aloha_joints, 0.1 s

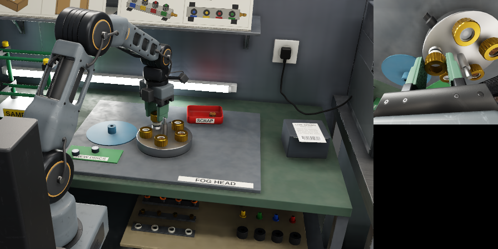R joints 19 30 91 0 59 -165, 532 -159 89, 0 0 -100, -55 -83 0, 37. Torso joints 454. Base. Camera -670 -404 698, 88 11 -47, 14 -99 3
[0.325, 0.531, 1.581, -0.001, 1.024, -2.878, 0.40, 0.454, 0.000, 0.000, 0.000]

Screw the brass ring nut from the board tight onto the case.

[0.324, 0.534, 1.583, -0.001, 1.019, -2.878, 0.27, 0.454, 0.000, 0.000, 0.000]
